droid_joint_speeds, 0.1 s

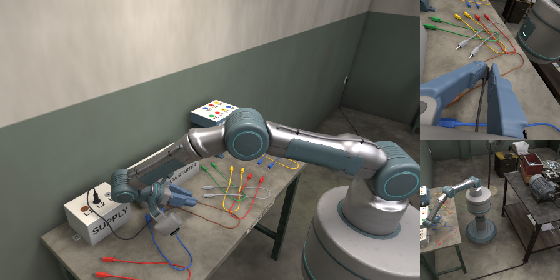R joints -55 71 55 -23 107 -20, 416 390 57, -13 -83 -54, -99 17 -3, 11. Torso joints 179. Base. Camera -196 765 731, 70 -50 -52, -56 -83 4

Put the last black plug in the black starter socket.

[0.18, -0.56, 0.31, 0.29, -0.61, 0.58, 1.00, 0.000, 0.000, 0.000, 0.00]
